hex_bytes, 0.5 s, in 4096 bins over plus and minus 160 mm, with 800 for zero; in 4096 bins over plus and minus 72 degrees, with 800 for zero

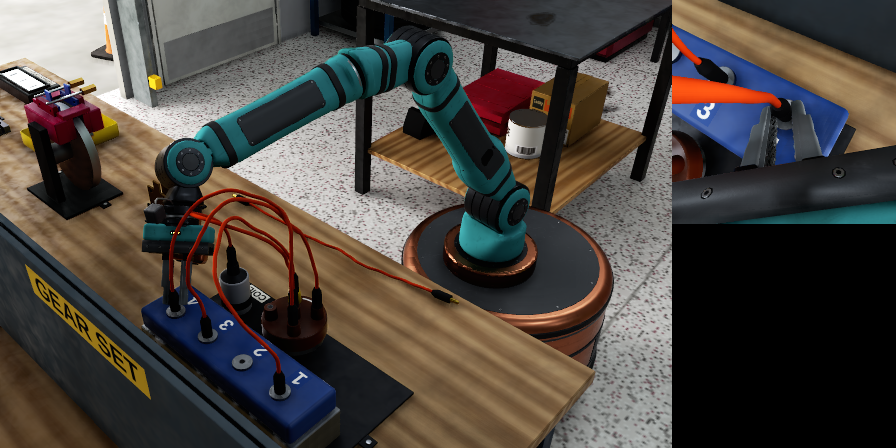R -272 794 910, -5 76 -65, -100 0 7, 16. Camera 929, 0 58 82, 100 1 0

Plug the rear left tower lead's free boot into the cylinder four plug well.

7FE7F98067FA7EC800FFF
